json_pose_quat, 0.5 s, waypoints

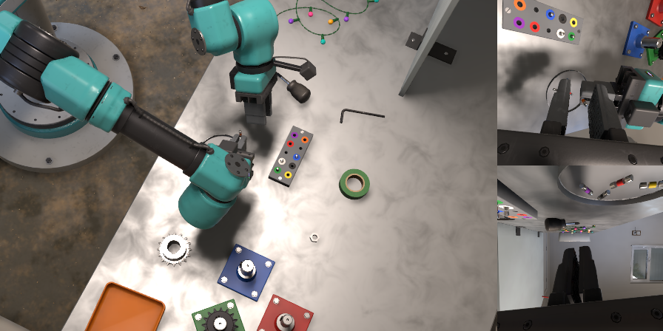R 784 -52 82, -20 82 -53, -92 -34 -17, 4. L 788 7 139, 44 -39 -81, 18 -85 50, 24. Camera 1059 -487 1371, -17 30 -94, 80 59 4
{"right": {"position": [0.784, -0.052, 0.082], "rotation": [0.336, -0.741, 0.465, 0.348], "gripper": 0.004}, "left": {"position": [0.788, 0.007, 0.139], "rotation": [0.236, 0.941, 0.144, 0.195], "gripper": 0.024}}

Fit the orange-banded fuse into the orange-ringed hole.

{"right": {"position": [0.788, -0.048, 0.085], "rotation": [0.315, -0.667, 0.550, 0.392], "gripper": 0.000}, "left": {"position": [0.787, -0.009, 0.135], "rotation": [0.236, 0.941, 0.144, 0.196]}}
